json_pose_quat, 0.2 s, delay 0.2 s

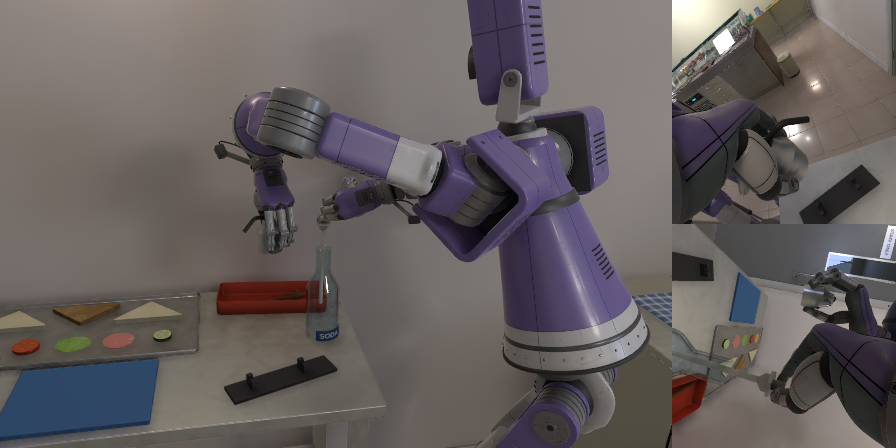R 425 122 1092, 89 -2 -46, 4 100 3, 2, tips 16 34 124, 16 57 125, 7 45 63, -10 43 56. L 393 321 1103, -1 0 -100, 89 -45 0, 38, tips 12 -20 124, 23 -74 126, 4 -72 125, -13 -67 122. Base. Camera -361 1037 1522, 60 -72 -35, -77 -64 2
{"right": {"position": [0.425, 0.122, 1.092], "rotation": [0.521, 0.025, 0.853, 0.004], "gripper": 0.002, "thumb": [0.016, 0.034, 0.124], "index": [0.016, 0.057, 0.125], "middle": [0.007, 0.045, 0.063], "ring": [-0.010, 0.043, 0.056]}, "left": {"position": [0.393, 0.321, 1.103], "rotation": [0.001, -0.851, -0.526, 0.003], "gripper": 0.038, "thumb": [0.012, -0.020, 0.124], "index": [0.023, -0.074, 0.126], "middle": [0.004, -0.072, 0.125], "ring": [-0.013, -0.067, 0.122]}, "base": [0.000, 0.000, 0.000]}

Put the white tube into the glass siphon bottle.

{"right": {"position": [0.424, 0.122, 1.042], "rotation": [0.521, 0.024, 0.853, 0.007], "gripper": 0.000, "thumb": [0.019, 0.054, 0.117], "index": [0.020, 0.036, 0.116], "ring": [-0.010, 0.042, 0.056]}, "left": {"gripper": 0.024, "thumb": [0.020, -0.063, 0.106], "index": [0.020, -0.047, 0.118], "middle": [0.004, -0.055, 0.118]}}
